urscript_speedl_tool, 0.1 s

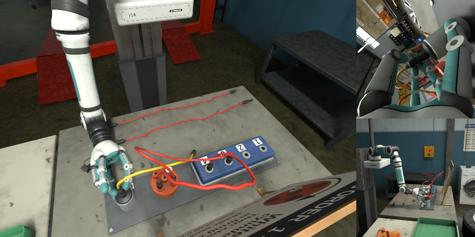R -154 512 180, 49 24 -83, 86 3 52, 18, tips 0 -19 146, 89 -29 145, 6 14 145, -11 13 145, -89 -29 145. Base. Camera 637, 2 75 66, 100 -2 0

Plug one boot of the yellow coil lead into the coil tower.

speedl(in_tool([0.003, 0.002, -0.103, -0.01, 0.12, 0.03]), a=5)
rq_move(207)
set_thumb([0.000, -0.024, 0.008])
set_index([0.110, -0.040, -0.050])
set_middle([0.032, 0.021, 0.016])
set_ring([-0.013, 0.025, 0.007])
set_little([-0.100, -0.040, -0.060])
set_base([0.000, 0.000, 0.00])
